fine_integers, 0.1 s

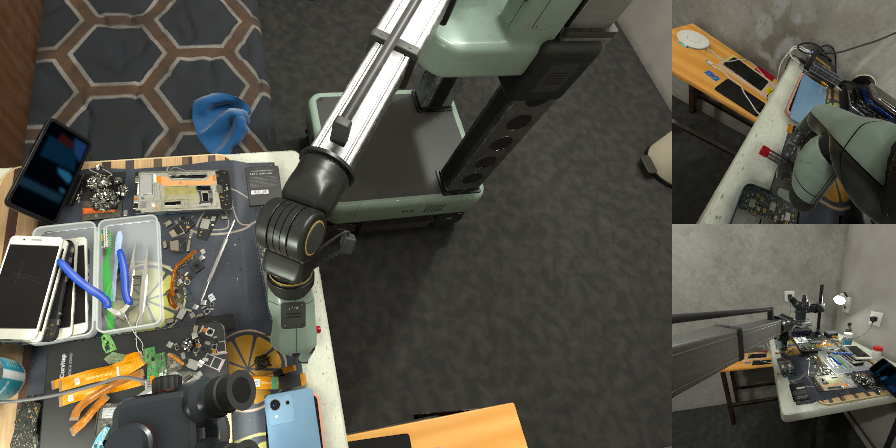R 475 697 4, -1 -9 -100, 7 99 -9, 0, tips 18 36 106, 19 56 107, 6 43 68, -10 40 60. Camera 540 828 725, -20 -40 -90, -97 17 14
47515,69668,432,-1099,-31296,1444,0,1783,3566,10565,1867,5648,10742,624,4319,6813,-1018,4024,6027

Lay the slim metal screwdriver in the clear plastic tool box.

48751,68983,4885,-1718,-31302,1447,28,1791,3670,10546,1894,5544,10631,622,4418,6659,-1018,4069,5893
